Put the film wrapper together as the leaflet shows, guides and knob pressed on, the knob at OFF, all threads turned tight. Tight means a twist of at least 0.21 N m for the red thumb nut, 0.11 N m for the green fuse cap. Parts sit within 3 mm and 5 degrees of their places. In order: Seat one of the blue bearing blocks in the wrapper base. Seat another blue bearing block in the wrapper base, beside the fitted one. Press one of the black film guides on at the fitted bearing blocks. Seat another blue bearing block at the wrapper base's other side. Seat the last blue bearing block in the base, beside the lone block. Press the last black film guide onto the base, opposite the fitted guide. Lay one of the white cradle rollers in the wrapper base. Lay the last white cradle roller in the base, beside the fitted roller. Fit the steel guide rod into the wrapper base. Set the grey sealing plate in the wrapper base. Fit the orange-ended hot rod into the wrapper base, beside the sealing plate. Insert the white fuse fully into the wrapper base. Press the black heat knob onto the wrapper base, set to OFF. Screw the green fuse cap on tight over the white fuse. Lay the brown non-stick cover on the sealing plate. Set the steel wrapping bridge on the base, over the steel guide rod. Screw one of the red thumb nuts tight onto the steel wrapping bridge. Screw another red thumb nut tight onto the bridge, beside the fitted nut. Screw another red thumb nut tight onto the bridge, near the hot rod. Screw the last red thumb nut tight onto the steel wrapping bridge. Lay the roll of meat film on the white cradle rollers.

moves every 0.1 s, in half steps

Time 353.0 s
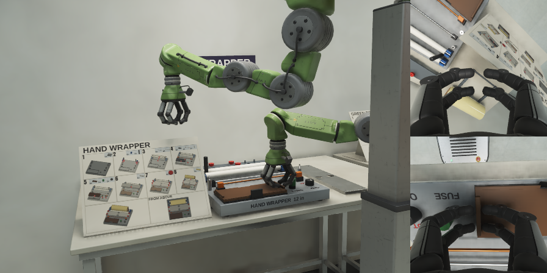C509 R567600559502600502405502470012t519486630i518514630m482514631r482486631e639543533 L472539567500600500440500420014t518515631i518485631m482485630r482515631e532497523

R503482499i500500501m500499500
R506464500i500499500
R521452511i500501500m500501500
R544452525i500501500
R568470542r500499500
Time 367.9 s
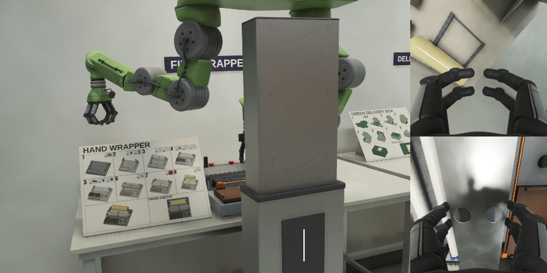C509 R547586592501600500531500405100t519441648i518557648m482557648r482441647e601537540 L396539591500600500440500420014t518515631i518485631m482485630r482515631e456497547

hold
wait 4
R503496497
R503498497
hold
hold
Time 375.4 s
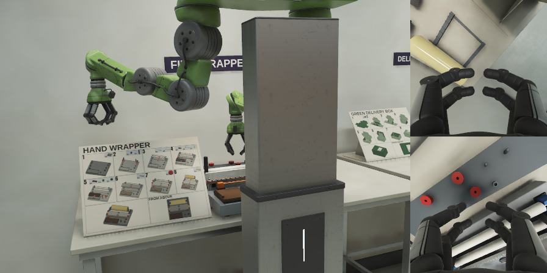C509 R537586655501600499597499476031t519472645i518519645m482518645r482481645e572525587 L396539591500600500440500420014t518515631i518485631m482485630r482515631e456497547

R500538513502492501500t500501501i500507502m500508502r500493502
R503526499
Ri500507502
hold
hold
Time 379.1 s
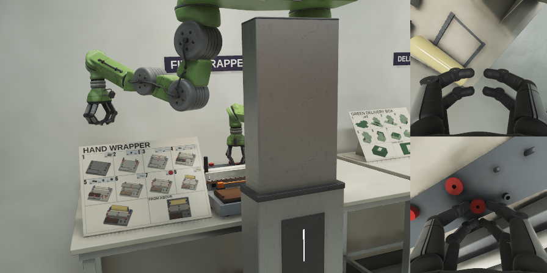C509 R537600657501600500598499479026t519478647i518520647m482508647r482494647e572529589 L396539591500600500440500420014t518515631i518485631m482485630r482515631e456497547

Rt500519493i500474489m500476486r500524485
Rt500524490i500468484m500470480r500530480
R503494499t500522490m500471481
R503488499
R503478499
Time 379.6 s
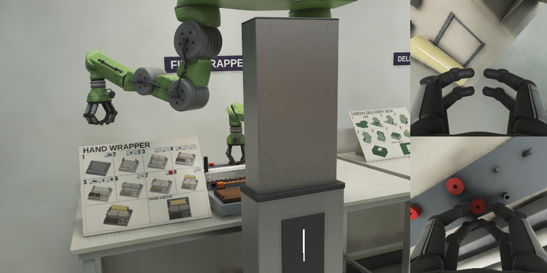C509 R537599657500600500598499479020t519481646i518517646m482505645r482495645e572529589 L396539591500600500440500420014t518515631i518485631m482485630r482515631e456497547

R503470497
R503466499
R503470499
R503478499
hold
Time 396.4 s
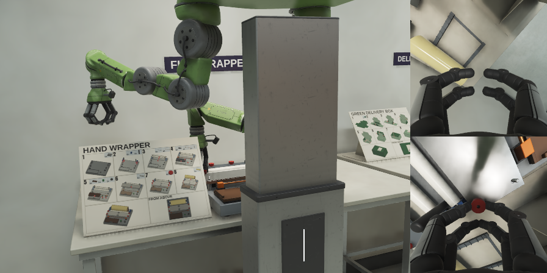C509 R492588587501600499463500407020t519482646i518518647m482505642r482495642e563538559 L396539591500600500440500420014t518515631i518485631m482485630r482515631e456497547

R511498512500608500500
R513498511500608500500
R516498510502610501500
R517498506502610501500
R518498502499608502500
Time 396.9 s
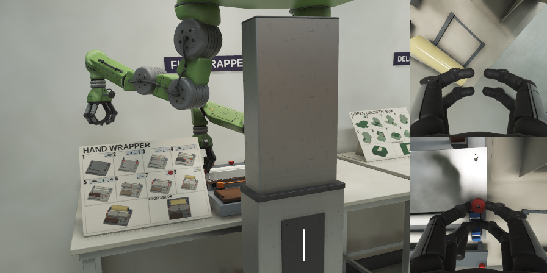C509 R496588590500600500402500481020t519482646i518518647m482505642r482495642e565541560 L396539591500600500440500420014t518515631i518485631m482485630r482515631e456497547

R517498499499608502500
R518498496500610500500
R517498493500606500500
R513498492500586500500
R509498492500564500500
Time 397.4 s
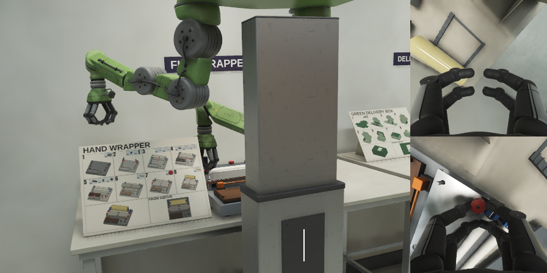C509 R499588589499600500426499567020t519482646i518517647m482505642r482495642e568544558 L396539591500600500440500420014t518515631i518485631m482485630r482515631e456497547

R506498496500536500500
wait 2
Rt500517493i500475489m500486493r500514493
Rt500506498i500491497m500495498r500505498
Rt500499500i500501500m500501500r500499500
Rt500499500m500501500r500499500
Rt500499500i500502500m500502500r500498500
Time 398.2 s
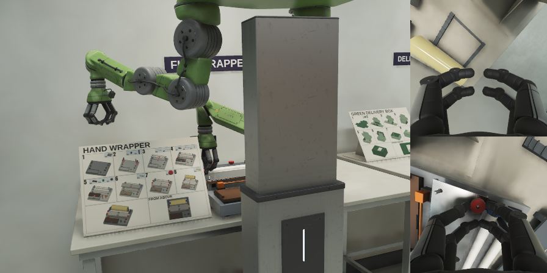C509 R500588588499600500437500578023t519480647i518519647m482507643r482493643e569544558 L396539591500600500440500420014t518515631i518485631m482485630r482515631e456497547

R503500499t500499500i500502500m500502500r500498500
Rt500495500i500505500m500508501r500492501
Rt500490500i500508500m500515503r500485503
Rt500492500m500516503r500484503
Rt500498500i500504500m500513503r500487503
hold
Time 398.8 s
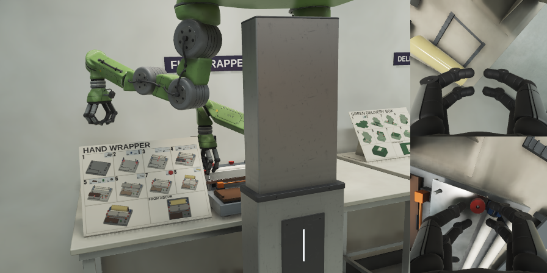C509 R500588589499600500437500578041t519470647i518527647m482523646r482477646e569544558 L396539591500600500440500420014t518515631i518485631m482485630r482515631e456497547

Rm500504501r500496501
R503498499500496500500
R499498502500478500500
R497498503500454500500r500499500
R494500506500426500500
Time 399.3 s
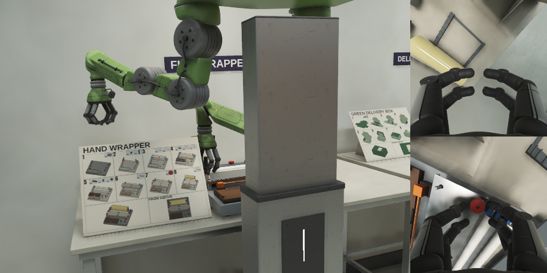C509 R499588589499600500425500566039t519472647i518527647m482527647r482473647e568544559 L396539591500600500440500420014t518515631i518485631m482485630r482515631e456497547

R491500508500404500500
R488498504500394500500
R485498499500392500500
R484498497500390500500e486480504
R487498495500390500500e489482502
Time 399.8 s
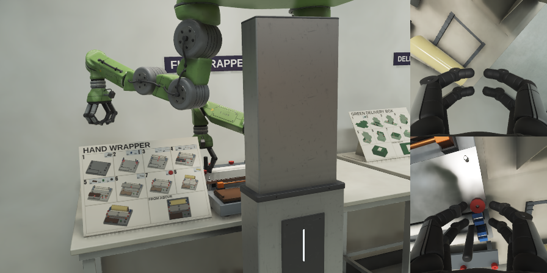C509 R495588590500600499402500478039t519472647i518527647m482527647r482473647e565540560 L396539591500600500440500420014t518515631i518485631m482485630r482515631e456497547

R490498492500392500500e491484501
R489500488500392500500
R493500485500392500500
R495498484500392500500
R497498484500392500500
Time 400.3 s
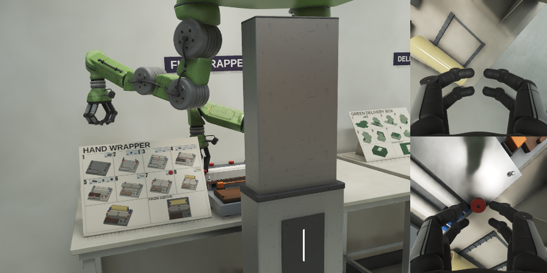C509 R492588588501600499456500410039t519472647i518527647m482527647r482473647e563537559 L396539591500600500440500420014t518515631i518485631m482485630r482515631e456497547

R499498483500392500500
R504498482500390500500
R508498484500390500500
R511500485498392499500
R513500486498392499500
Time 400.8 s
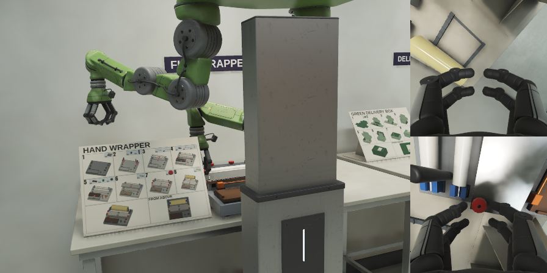C509 R493588583501600500560499420039t519472647i518527647m482527647r482473647e564535558 L396539591500600500440500420014t518515631i518485631m482485630r482515631e456497547

R515498488500392500500
R518498489500392500500
R519500494500392500500
R520500498500390500500e516484495
R519498500500392500500
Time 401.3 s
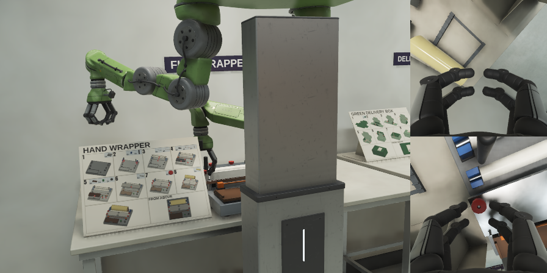C509 R497588581501600501600499508039t519472647i518527647m482527647r482473647e569532556 L396539591500600500440500420014t518515631i518485631m482485630r482515631e456497547

R518498504500392500500
R516500508500392500500
R516500510500392500500
R513498513500390500500
R511498512500394500500
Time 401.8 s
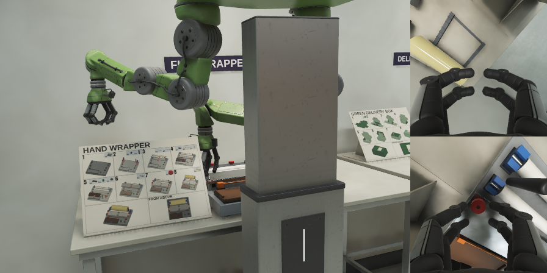C509 R500588583500600501556499583039t519472647i518527647m482527647r482473647e572529555 L396539591500600500440500420014t518515631i518485631m482485630r482515631e456497547

R507498511500414500500
R506500508500438500500
R502498505500466500500
hold
hold
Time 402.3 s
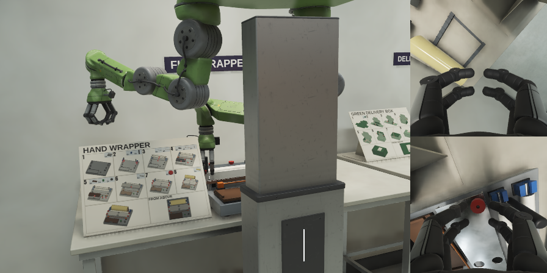C509 R501588586499600500501500600039t519472647i518527647m482527647r482473647e573527556 L396539591500600500440500420014t518515631i518485631m482485630r482515631e456497547

hold
Rt500506500i500494500m500494500r500506500
Rt500512500i500488500m500489500r500511500
Rt500513500i500487500m500488500r500512500
R503500499t500503499i500496499m500497499r500504499
Rt500509495i500487494m500489495r500511495
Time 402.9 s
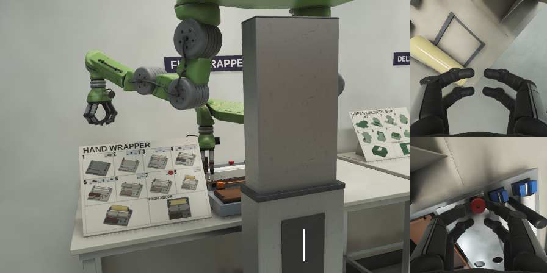C509 R501588586499600500501500600023t519481648i518519648m482517647r482483647e573527556 L396539591500600500440500420014t518515631i518485631m482485630r482515631e456497547

Rt500517492i500476488m500479490r500521490
Rt500523490i500469484m500473486r500527486
Rt500522490m500480490r500520490
R503498497500512500500t500524489i500469484m500483491r500517491
R502498494500532500500t500523490
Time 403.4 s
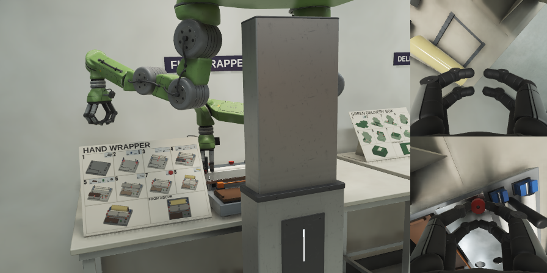C509 R501588586500600500504500600020t519482646i518518646m482505641r482495641e573527556 L396539591500600500440500420014t518515631i518485631m482485630r482515631e456497547

R501498490502560501500
R498498487502586501500
R494498485500604500500
R492498487500608500500
R489498488500608500500
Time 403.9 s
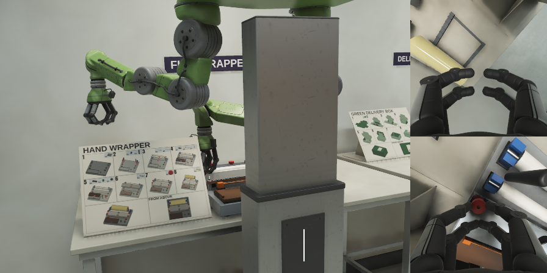C509 R499588582501600500573499568019t519482646i518518646m482505641r482495641e571530555 L396539591500600500440500420014t518515631i518485631m482485630r482515631e456497547

R488498492501610503500
R487498494501610503500
R486498497500608500500
R485498501500608500500
R486498504500610500500
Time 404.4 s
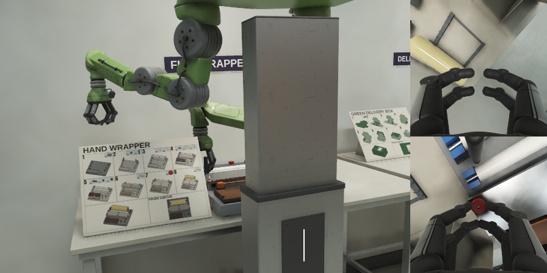C509 R495588582501600500597499476019t519483646i518518646m482505641r482495641e567533556 L396538591500600500440500420014t518515631i518485631m482485630r482515631e456497547

R487498506502610501500
R489498509502608501500
R492498512500608500500
R494498513499608502500
R497498514501608503500
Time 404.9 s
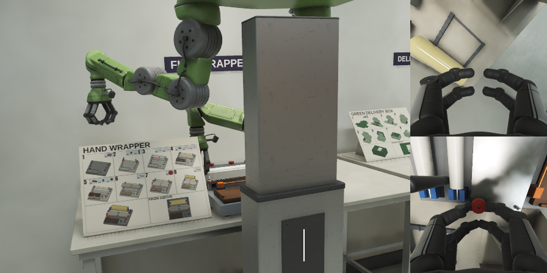C509 R492589584501600499541499409019t519483646i518518646m482505641r482495641e564536558 L396538591500600500440500420014t518515631i518485631m482485630r482515631e456497547

R501498515502610501500
R503498516500610500500
R506498515500608500500
R510498514500608500500
R513498513500608500500
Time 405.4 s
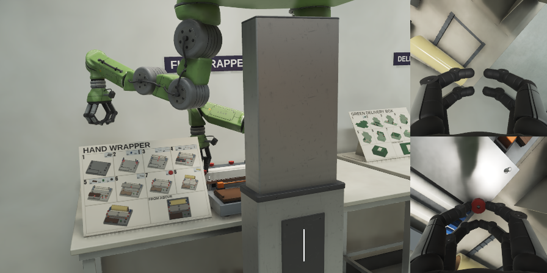C509 R493589588500600499437500422020t519483646i518518646m482505641r482495641e563539560 L396539591500600500440500420014t518515631i518485631m482485630r482515631e456497547

R514498509502610501500
R517498506502610501500
R518500504499608502500
R518500502499608502500
R518498498500610500500
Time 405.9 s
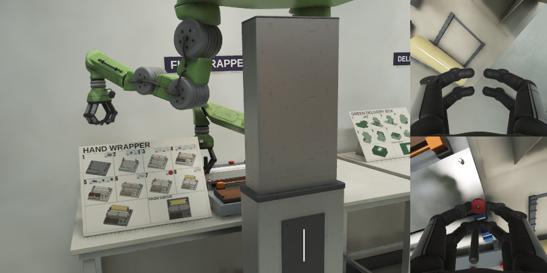C509 R497589590499600499401499511020t519482646i518518646m482505641r482495641e566542560 L396538591500600500440500420014t518515631i518485631m482485630r482515631e456497547

R517498493500610500500
R515500493500596500500
R511500493500576500500
R508498494502548501500
R505498498502522501500
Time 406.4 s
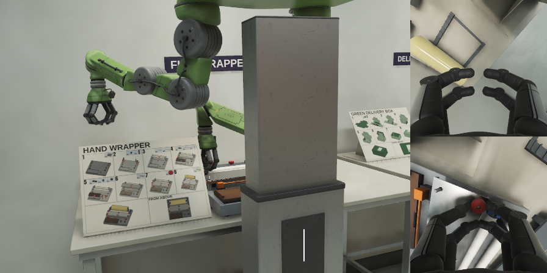C509 R500589588499600500436499576020t519482646i518518646m482505641r482495641e569545558 L396538591500600500440500420014t518515631i518485631m482485630r482515631e456497547

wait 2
Rt500517493i500475490m500487494r500513494
Rt500506498i500491497m500495498r500505498
Rt500499500i500501500m500501500r500499500
Rt500499500i500501500
Rt500499500i500502500m500502500r500498500
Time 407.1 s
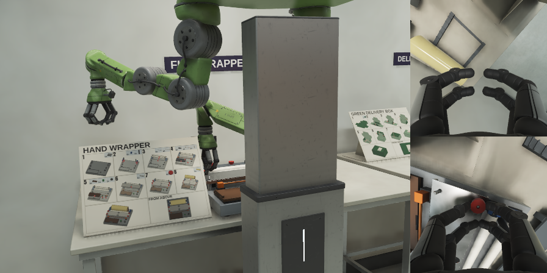C509 R500588588499600500438499578023t519480647i518519646m482507642r482493642e569545558 L396539591500600500440500420014t518515631i518485631m482485630r482515631e456497547

Rt500499500i500502500m500502500r500498500
Rt500495500i500505500m500508501r500492501
Rt500491499i500507500m500515503r500486503
Rt500493500m500516504r500485504
Rt500497500m500513503r500488503
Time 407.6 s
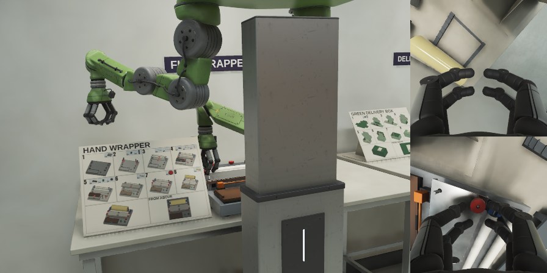C509 R500589589499600500438499578039t519472646i518526646m482521645r482479645e569545558 L396539591500600500440500420014t518515631i518485631m482485630r482515631e456497547

R503500499500496500500r500492502
R499500502500478500500m500504501
R497498503500454500500
R494498506500426500500
R490498505500404500500r500499500
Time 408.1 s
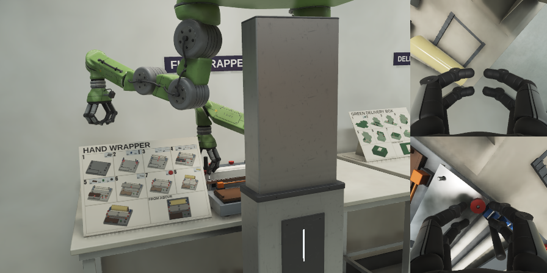C509 R498589590499600500411499546039t519472647i518527646m482527646r482474646e568544559 L396539591500600500440500420014t518515631i518485631m482485630r482515631e456497547

R486498504500394500500
R487498502500392500500e485480506
R486498497500390500500
R487498494500390500500
R488498492500392500500
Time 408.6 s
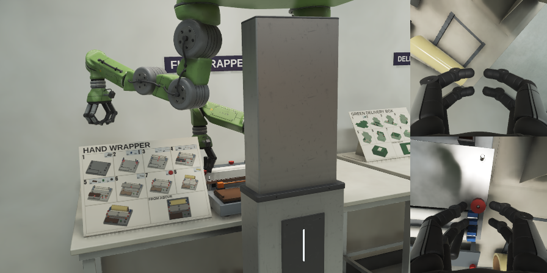C509 R494588590500600499413499450039t519472647i518527646m482527646r482473646e564540560 L396539591500600500440500420014t518515631i518485631m482485630r482515631e456497547

R489498490500392500500
R492500487500392500500
R495498484500392500500
R498498482500392500500
R502500482500390500500
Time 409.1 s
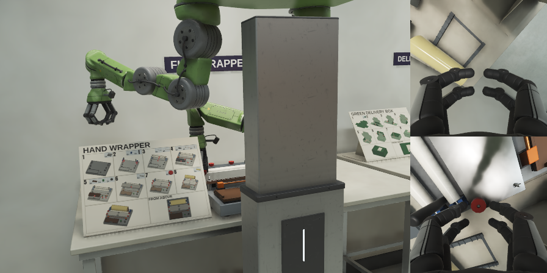C509 R492589586501600499495499400039t519472647i518527646m482527646r482473646e563537559 L396539591500600500440500420014t518515631i518485631m482485630r482515631e456497547

R504500482500392500500
R506498483500392500500
R511498485500392500500
R513498486500392500500
R515500488500392500500e515484494
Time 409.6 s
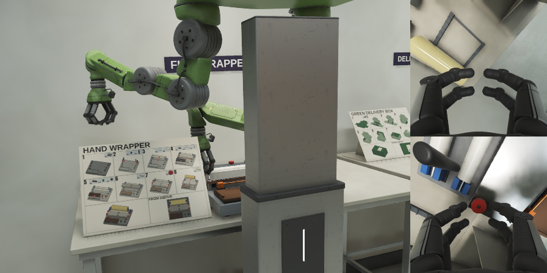C509 R494589582501600500581499441039t519472647i518527646m482527646r482473646e565535557 L396539591500600500440500420014t518515631i518485631m482485630r482515631e456497547

R518500491500392500500
R519498494500390500500
R520498498500390500500
R518498502500392500500
R518500504500392500500
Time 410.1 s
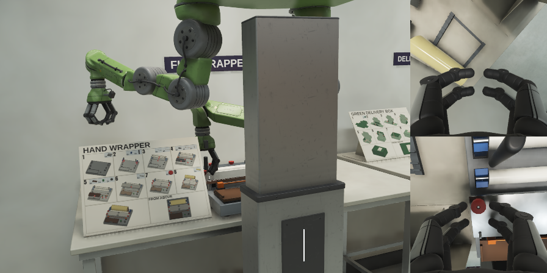C509 R498588582500600501593500537039t519472647i518527646m482527646r482473646e570531556 L396539591500600500440500420014t518515631i518485631m482485630r482515631e456497547

R517500506500392500500
R516500510500392500500
R513498513501392498500
R511498512501394498500
R507498511500412500500
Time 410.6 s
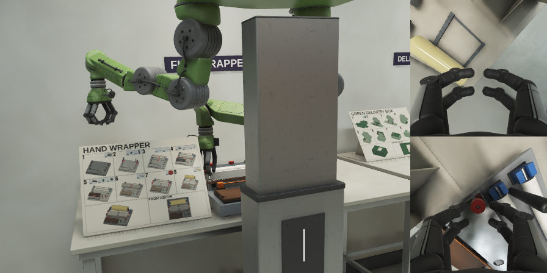C509 R501589585500600501522499598039t519472647i518527646m482527646r482473646e573528556 L396539591500600500440500420014t518515631i518485631m482485630r482515631e456497547

R504500508500438500500
R502498505500466500500
hold
hold
hold
Rt500506500i500495500m500495500r500505500
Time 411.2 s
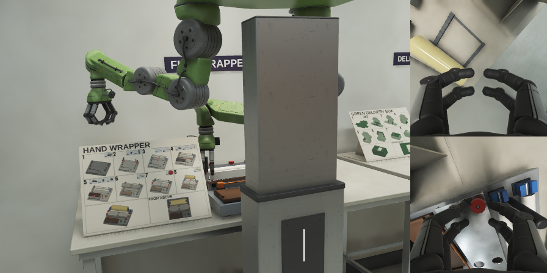C509 R501588586500600500501500600039t519472647i518527646m482527646r482473646e573527556 L396539591500600500440500420014t518515631i518485631m482485630r482515631e456497547

Rt500511500i500489500m500489500r500511500
Rt500512500i500488500m500488500r500511500
Ri500492500m500493500
Rt500505497i500493497m500493497r500507497
Rt500514493i500480491m500484492r500517492
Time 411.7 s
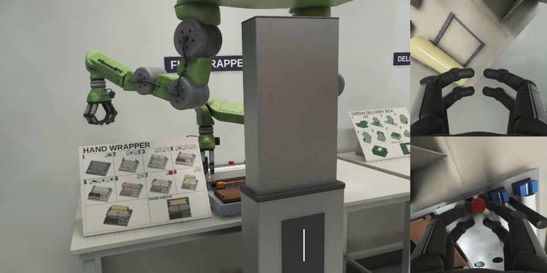C509 R501588586500600500501500600022t519481647i518519647m482514645r482486645e573527556 L396539591500600500440500420014t518515631i518485631m482485630r482515631e456497547

Rt500521489i500470484m500474486r500526486
Rr500521488
R503498497500512500500t500523489i500469484m500482491r500517491
R502498494500532500500t500523490i500469485
R501498490502560501500
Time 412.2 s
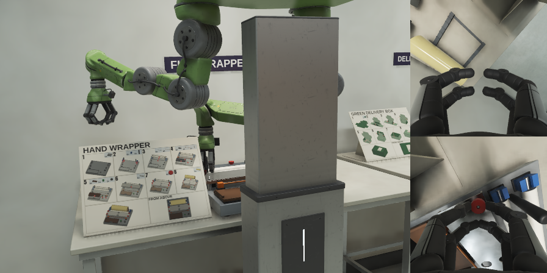C509 R501589585500600500517500599020t519482646i518518646m482505641r482494641e572528556 L396539591500600500440500420014t518515631i518485631m482485630r482515631e456497547

R498498487501588503500
R494498485499604502500
R492498487500608500500
R489498490500608500500
R488498492502608501500
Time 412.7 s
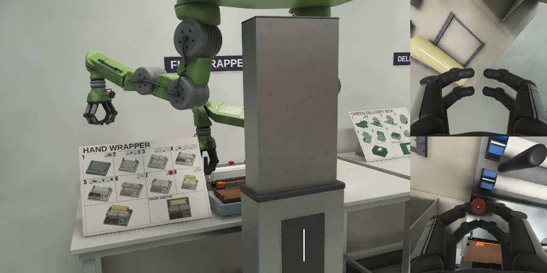C509 R498589582501600500590499544020t519482646i518518646m482505641r482494641e571531555 L396539591500600500440500420014t518515631i518485631m482485630r482515631e456497547

R487498494502608501500
R486498497499610502500
R485498501499610502500
R486498504500608500500
R489498507502608501500
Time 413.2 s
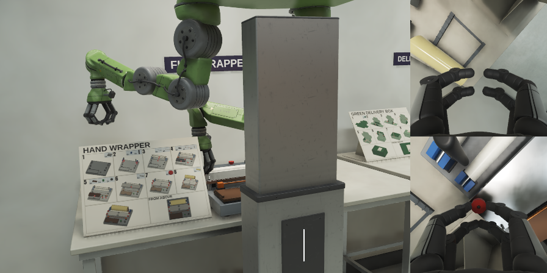C509 R494589582501600500586499448020t519483646i518518646m482505641r482494641e567534557 L396538591500600500440500420014t518515631i518485631m482485630r482515631e456497547

R490498509502610501500
R492498512500610500500
R495498515499608502500
R499498515501608503500
R501498515502610501500
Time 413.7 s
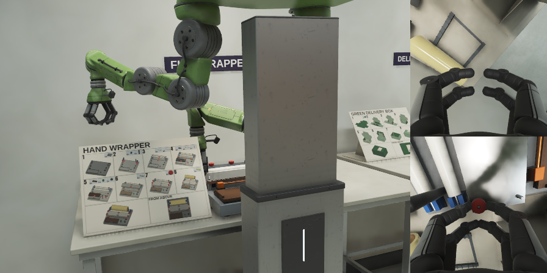C509 R492589586500600500502500400020t519483646i518518646m482505641r482494641e564537559 L396539591500600500440500420014t518515631i518485631m482485630r482515631e456497547

R503498516500608500500
R507498515500608500500
R510498514500608500500
R513498511500608500500
R516498510502608501500
